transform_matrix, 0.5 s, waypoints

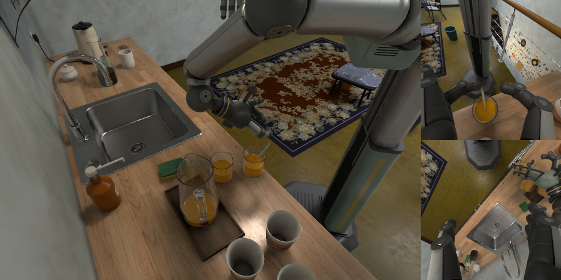R 480 79 495, 0 0 -100, 0 100 0, 126, tips 0 -75 145, 23 74 147, 0 74 147, -23 74 147. L 340 293 222, -79 -29 -53, -35 94 1, 30, tips 0 25 129, 23 -101 131, 0 -23 130, -23 -99 132. Camera 350 888 716, 20 -70 -69, -97 -24 -5
right matrix: -1.000 0.001 -0.001 0.480 0.001 1.000 -0.001 0.079 0.001 -0.001 -1.000 0.495; gripper: 0.126; thumb: 0.000 -0.075 0.145; index: 0.023 0.074 0.147; middle: 0.000 0.074 0.147; ring: -0.023 0.074 0.147
left matrix: -0.498 -0.350 -0.794 0.340 -0.191 0.937 -0.293 0.293 0.846 0.005 -0.533 0.222; gripper: 0.030; thumb: 0.000 0.025 0.129; index: 0.023 -0.101 0.131; middle: 0.000 -0.023 0.130; ring: -0.023 -0.099 0.132

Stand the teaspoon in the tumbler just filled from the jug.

done
